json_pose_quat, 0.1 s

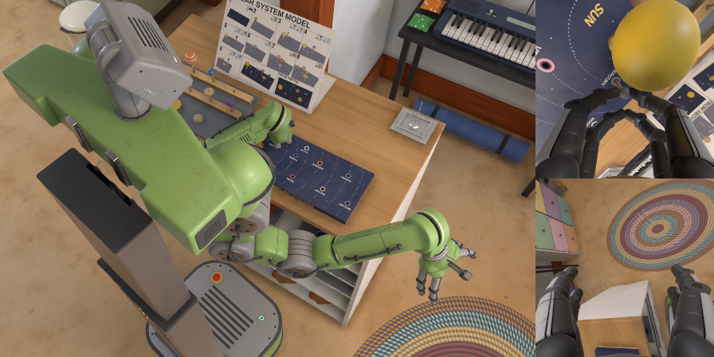R 378 -574 1076, 26 -33 -91, -96 6 -29, 126, tips 18 -74 147, 18 74 147, -18 74 147, -18 -74 147. L 509 81 924, 36 24 -90, 50 77 40, 10, tips 19 13 146, 18 -14 145, -18 -5 146, -18 6 146. Base. Camera -215 -575 2260, 36 37 -85, 67 -74 -3
{"right": {"position": [0.378, -0.574, 1.076], "rotation": [0.015, 0.653, -0.726, 0.213], "gripper": 0.126, "thumb": [0.018, -0.074, 0.147], "index": [0.018, 0.074, 0.147], "middle": [-0.018, 0.074, 0.147], "ring": [-0.018, -0.074, 0.147]}, "left": {"position": [0.509, 0.081, 0.924], "rotation": [0.139, 0.295, 0.929, 0.173], "gripper": 0.010, "thumb": [0.019, 0.013, 0.146], "index": [0.018, -0.014, 0.145], "middle": [-0.018, -0.005, 0.146], "ring": [-0.018, 0.006, 0.146]}, "base": [0.000, 0.000, 0.000]}

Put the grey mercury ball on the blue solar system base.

{"right": {"rotation": [0.015, 0.653, -0.726, 0.214]}, "left": {"position": [0.508, 0.080, 0.920], "gripper": 0.000, "thumb": [0.018, -0.001, 0.140], "index": [0.017, 0.006, 0.136], "middle": [-0.018, 0.018, 0.133], "ring": [-0.018, -0.017, 0.134]}}
